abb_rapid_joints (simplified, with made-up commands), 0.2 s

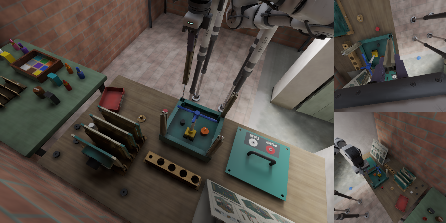R joints -51 112 62 125 56 98 7, 548 -112 386, 0 0 -100, -100 -1 0, 22. Torso joints 669. Base. Camera 1059 35 748, -50 -22 -84, -45 89 3
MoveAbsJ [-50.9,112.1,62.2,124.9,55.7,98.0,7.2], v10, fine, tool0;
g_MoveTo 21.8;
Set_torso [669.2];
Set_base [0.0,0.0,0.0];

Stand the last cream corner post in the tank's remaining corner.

MoveAbsJ [-51.1,109.0,68.1,130.0,61.4,93.5,5.7], v300, fine, tool0;
g_MoveTo 11.8;
Set_base [0.1,0.1,0.0];
